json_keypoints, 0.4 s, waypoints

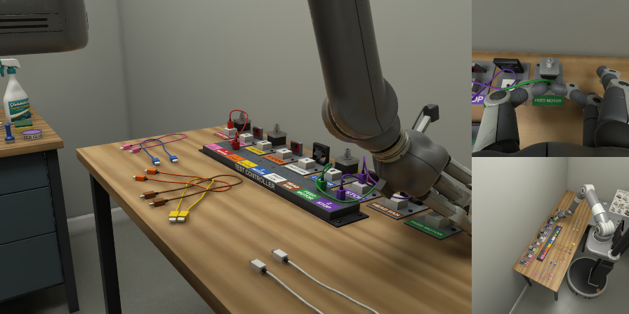R 637 -377 54, 74 -10 -67, -12 -99 1, 4, tips 0 -17 159, 30 94 176, 0 11 161, -30 94 176. Base. Camera -84 -749 378, 57 76 -31, 80 -60 -1
{"arm": {"points": [548.1, -364.9, 133.8, 638.1, -364.9, 53.5, 635.2, -388.7, 53.9], "thumb": [0.0, -16.6, 159.0], "index": [30.3, 94.3, 176.0], "middle": [0.0, 10.7, 160.8], "ring": [-30.3, 94.1, 176.3]}, "base": [0.0, 0.0, 0.000]}

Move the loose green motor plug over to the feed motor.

{"arm": {"points": [547.5, -364.4, 130.8, 637.1, -366.4, 50.4, 634.7, -386.2, 50.7], "thumb": [0.0, -3.5, 150.7], "index": [30.3, 95.1, 176.1], "middle": [0.0, -9.1, 148.5], "ring": [-30.3, 94.9, 176.4]}}
